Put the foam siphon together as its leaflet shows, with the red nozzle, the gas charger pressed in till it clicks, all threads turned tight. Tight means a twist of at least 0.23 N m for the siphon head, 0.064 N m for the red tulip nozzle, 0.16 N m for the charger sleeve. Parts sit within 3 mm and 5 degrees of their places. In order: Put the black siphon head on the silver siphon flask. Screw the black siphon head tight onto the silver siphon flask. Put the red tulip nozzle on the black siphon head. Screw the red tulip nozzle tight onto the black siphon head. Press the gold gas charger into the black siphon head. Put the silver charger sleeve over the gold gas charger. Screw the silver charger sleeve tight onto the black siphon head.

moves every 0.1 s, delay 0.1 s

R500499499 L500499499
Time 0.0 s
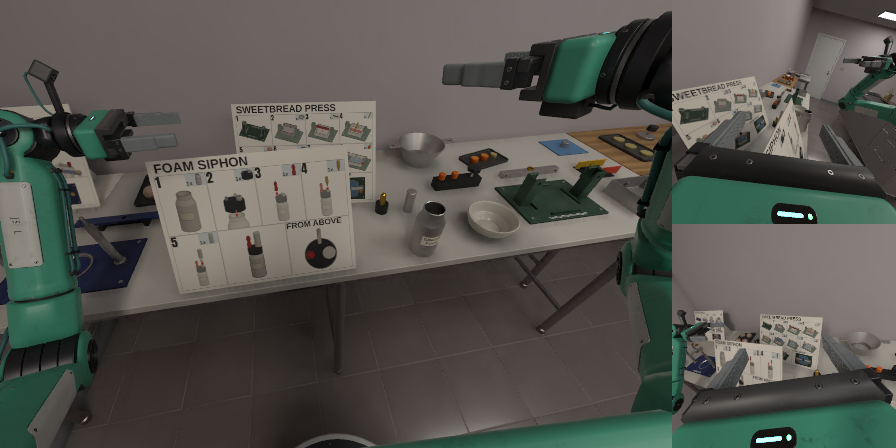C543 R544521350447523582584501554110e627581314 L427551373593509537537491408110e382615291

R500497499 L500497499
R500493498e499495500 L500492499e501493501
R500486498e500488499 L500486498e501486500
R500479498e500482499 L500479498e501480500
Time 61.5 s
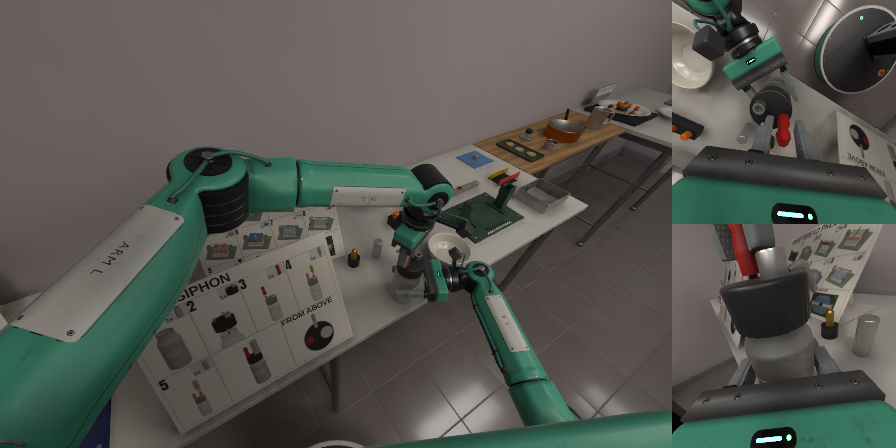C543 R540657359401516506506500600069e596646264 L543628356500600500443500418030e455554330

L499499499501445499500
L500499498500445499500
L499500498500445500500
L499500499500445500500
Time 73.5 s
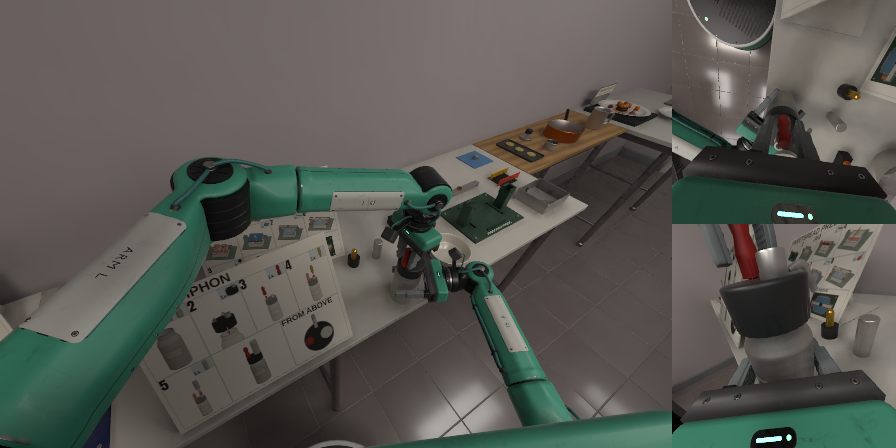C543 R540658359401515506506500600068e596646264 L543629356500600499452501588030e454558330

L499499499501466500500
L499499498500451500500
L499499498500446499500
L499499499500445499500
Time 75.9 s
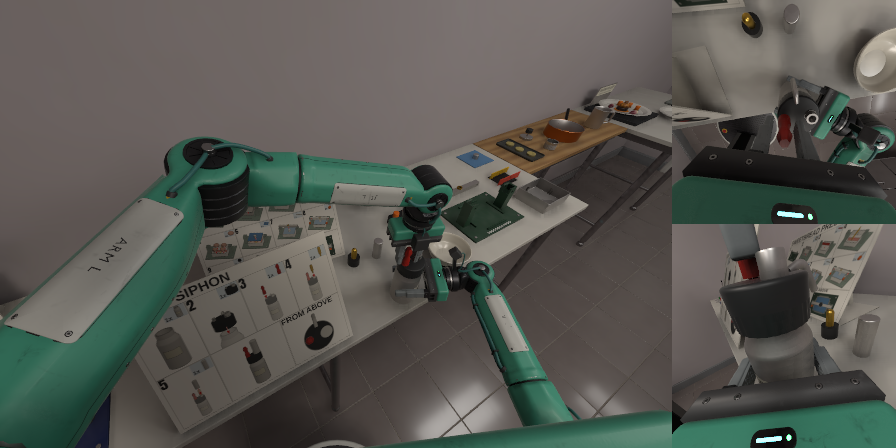C543 R540657359401515506506500600068e596646264 L543628356500600500597500525030e455550330

L499499498500478500500
hold
hold
L499499499500500500479
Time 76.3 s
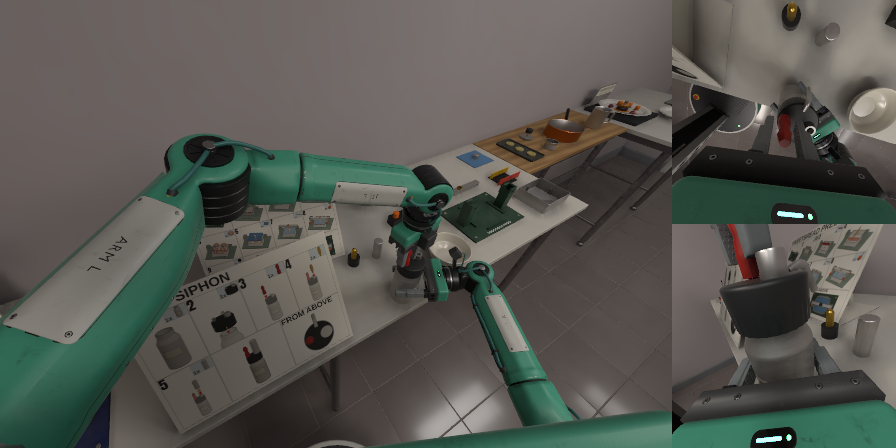C543 R540657359401515506506500600068e596646264 L543628356500600500580500560030e456549330

hold
hold
hold
L499499499500512500500
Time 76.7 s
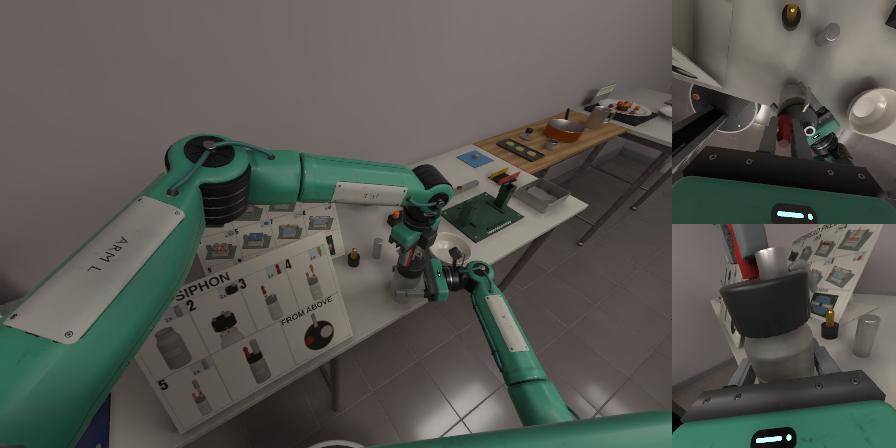C543 R540657359401515506506500600069e596646264 L543628356500600500580500560018e456549330

L499499499500532500500
L499499499500547500500
L499499498500552500500
L499499498500552500500
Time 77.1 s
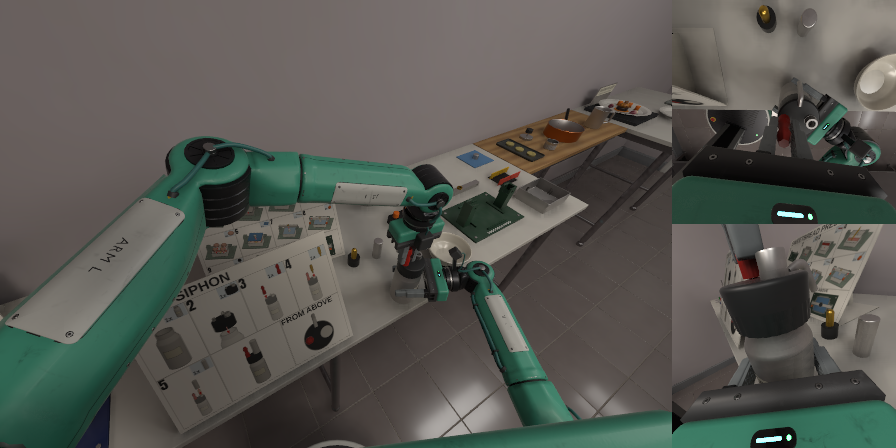C543 R540657359401515506506500600068e596646264 L543628356500600500597500524018e456550330

L499499498500553500500
L499499499500553500500
L499499498500553500500
L499499498500552501500
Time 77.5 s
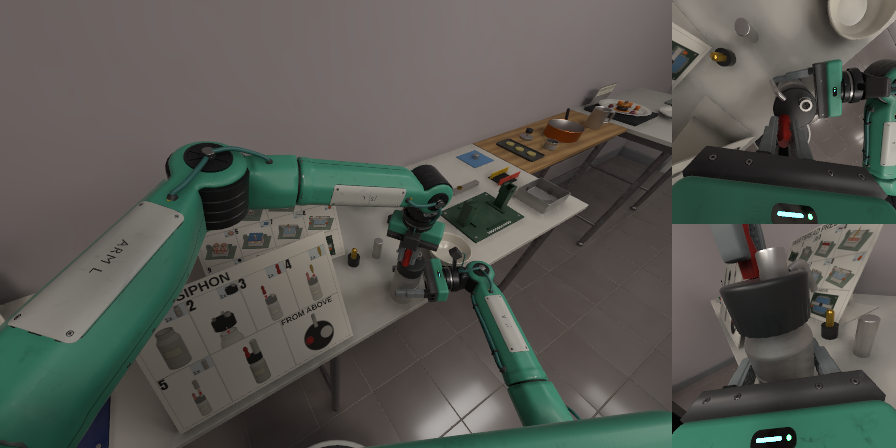C543 R540657359401515506506500600068e596646264 L543628356500600500586500450018e455552330

L499499498500552501500
L499499499500552501500
L498499499500553501500
L498499499500553501500e502501500
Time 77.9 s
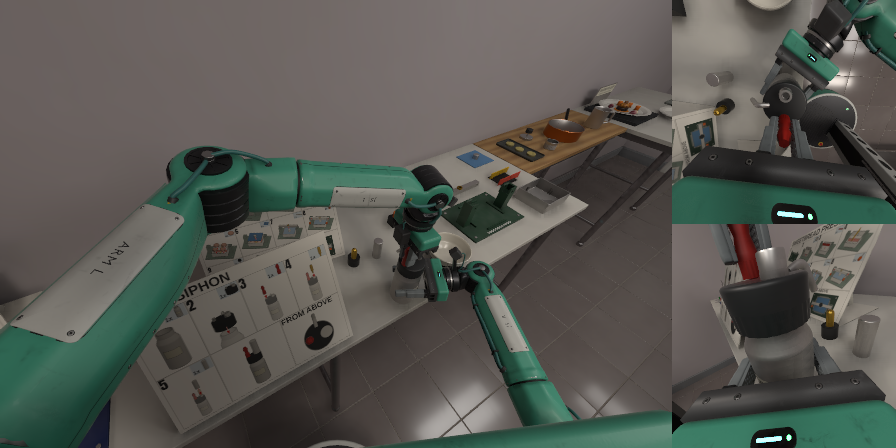C543 R540657359401515506506500600068e596646264 L543628356500600500527500404018e455554330

L498499499500553501500
L499499499500553501500
L499499499500552501500
L499499499500553501500
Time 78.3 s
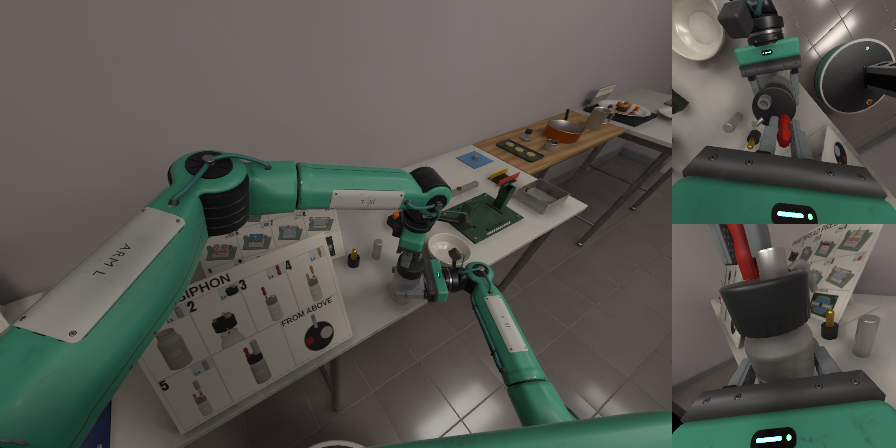C543 R540658359401515506506500600068e596646264 L543629356500600500452500412018e454555330

L499499498500553501500
L499499498501552501500
L499499498501552501500
L498499499500550501500
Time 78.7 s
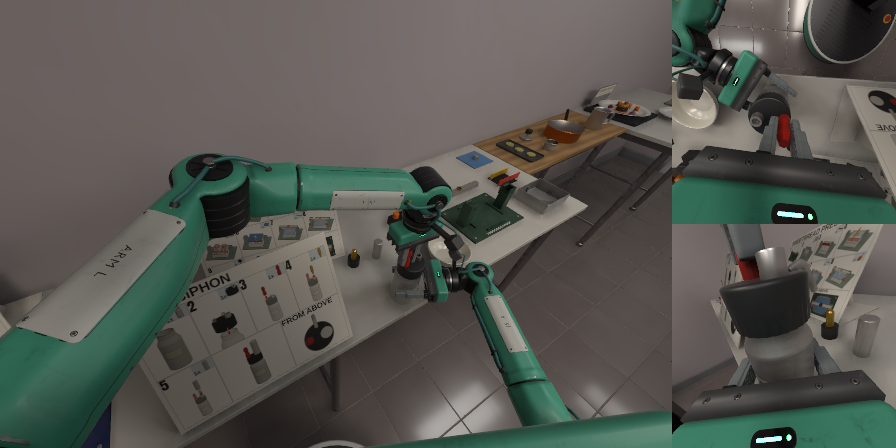C543 R540658359401515506506500600068e596646264 L543629356500600500405500470018e454556330

L498499499500544501500
L498499499500538500500
L499499499500533501500
L499499499500529501500
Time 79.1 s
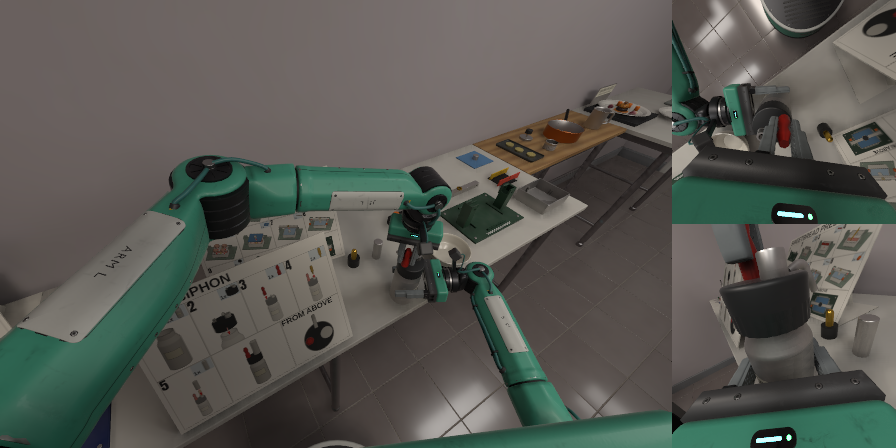C543 R540658359401516507507500600068e596646263 L543629356500600500406501533019e454557330

L499499498500526500500
L499499498501519500500
hold
hold
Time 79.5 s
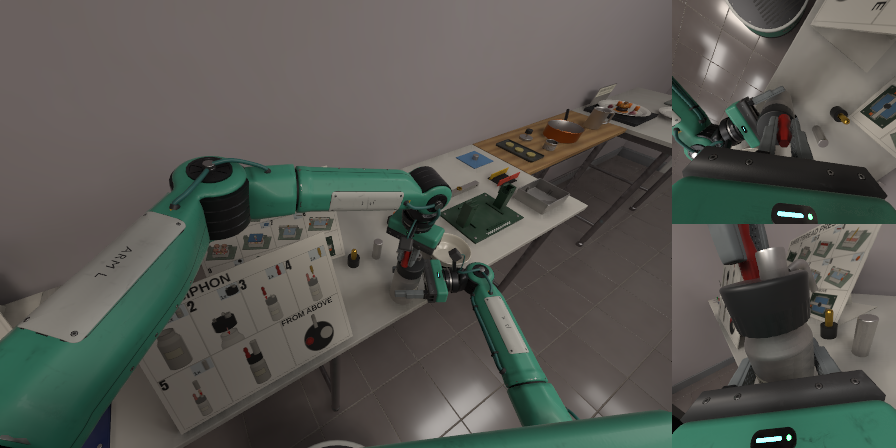C543 R540658359401516507507500600068e595647263 L543629356500600500423500564018e454557330

hold
R499499499500499500537 L499499498500502500512
hold
hold
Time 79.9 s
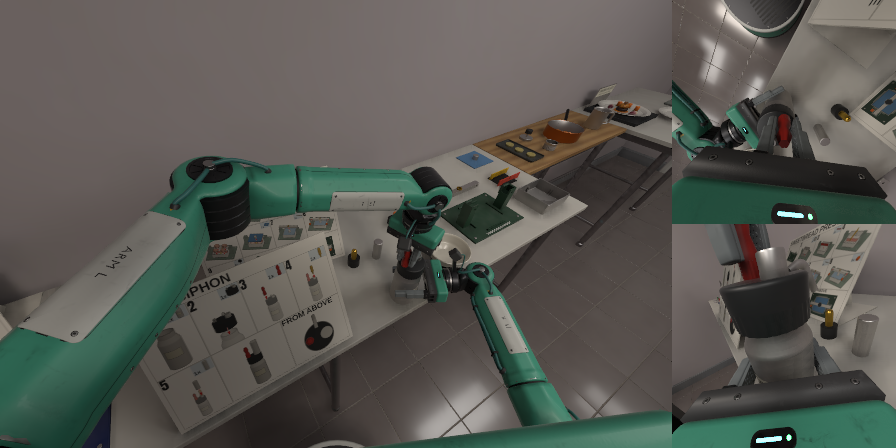C543 R540658359401515507507500600070e595647263 L543629356500600500424500565030e454557330

hold
hold
hold
R505498498 L499492499
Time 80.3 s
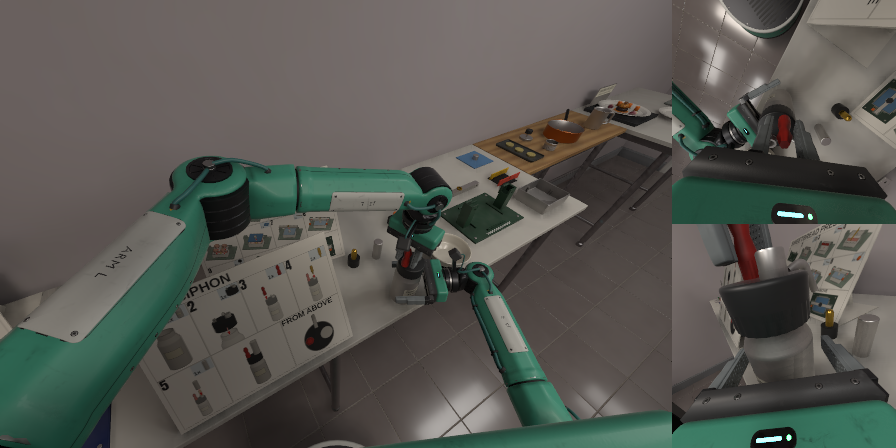C543 R540658359401515506506500600105e595646263 L543629356500600500425500566030e454557330

R516496497 L499480499
R527495497 L499467499
R535494497 L499458499
R538491497 L499453498
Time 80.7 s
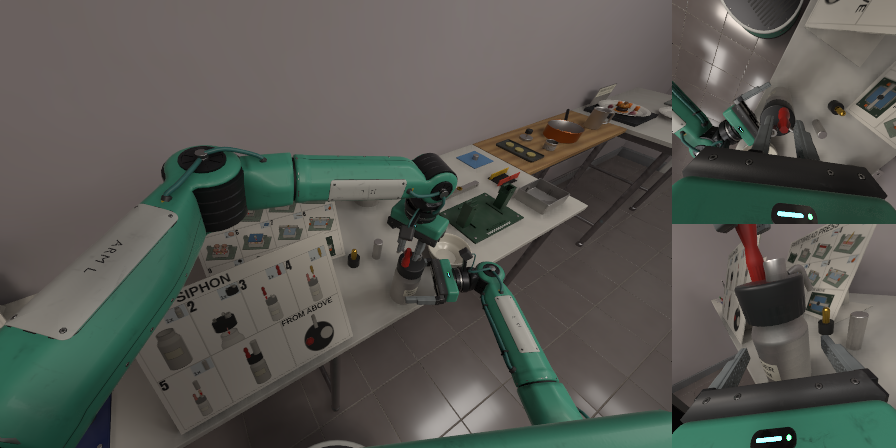C543 R548656359401515506506500600105e599645263 L543620356500600500425500566030e453553330

R538487496 L499451498
R538483496e518491502 L499454498
R538479496e518490503 L499462498
R534479497e517490504 L499475498
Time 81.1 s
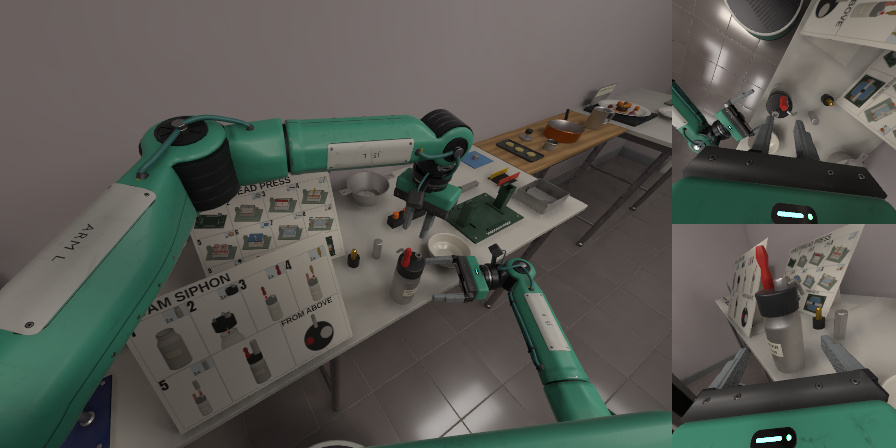C543 R564651358401515506506500600105e607641262 L543600356500600500425500566030e452543330

R527482497 L499489499
R516488498 L499497499
hold
R500498499
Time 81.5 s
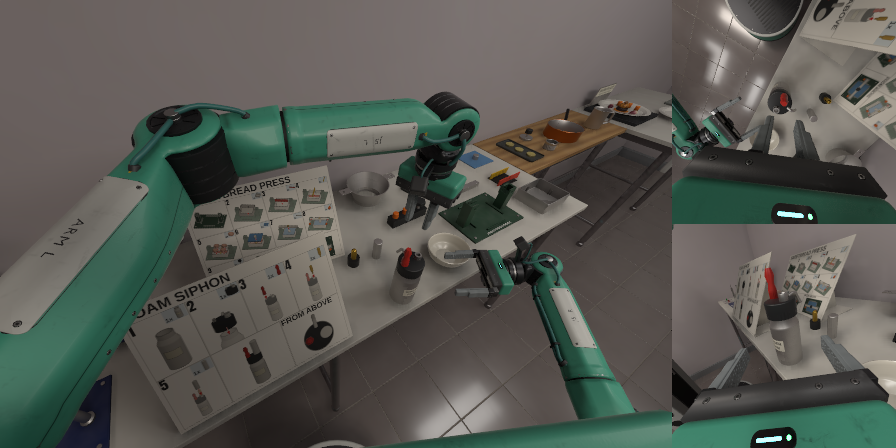C543 R574644357401515506506500600105e613637262 L543596356500600500425500566030e452540329

hold
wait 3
R498499498
hold
hold
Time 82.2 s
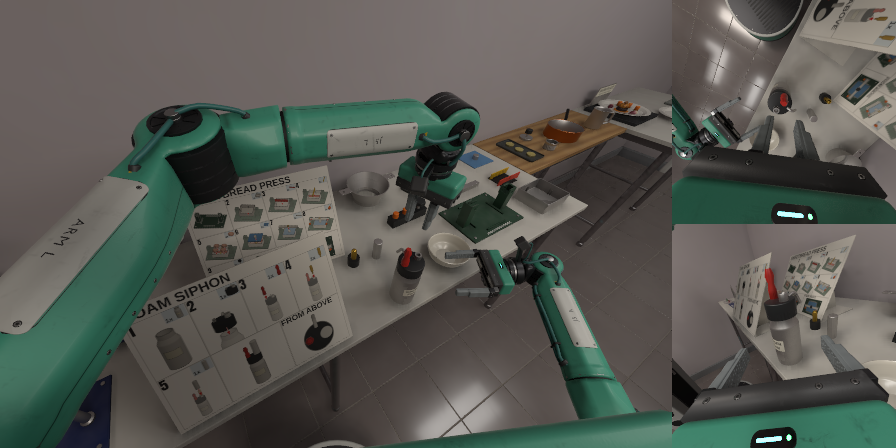C543 R574644357401515506506500600105e613637262 L543596356500600500425500566030e452540329

hold
B500497501
B498489505
B496476510
